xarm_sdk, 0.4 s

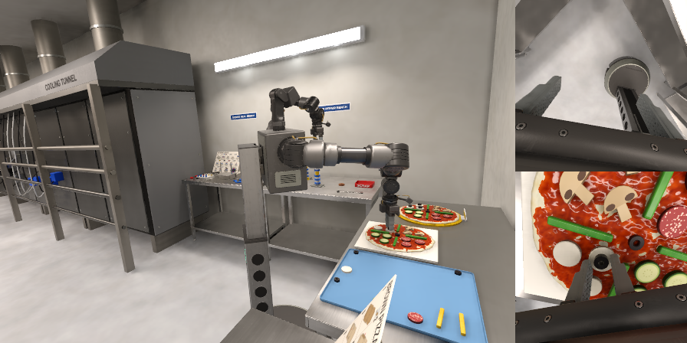R 542 -146 50, 0 -1 -100, -17 -99 1, 27. L 379 415 411, 0 0 -100, 0 -100 0, 110. Base. Camera -178 -1303 624, 8 98 -20, 99 -10 -8
right.set_servo_cartesian([541.7, -146.0, 49.7, 179.6, -0.2, -9.7])
right.set_gripper_position(210)
left.set_servo_cartesian([378.7, 414.7, 410.9, 180.0, 0.0, 0.0])
left.set_gripper_position(850)
base.move(0.0, 0.0, 0.0)

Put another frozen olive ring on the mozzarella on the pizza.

right.set_servo_cartesian([548.6, -197.9, 87.2, 179.8, 0.2, -1.9])
right.set_gripper_position(256)
left.set_servo_cartesian([378.4, 414.5, 411.1, 180.0, 0.0, 0.0])
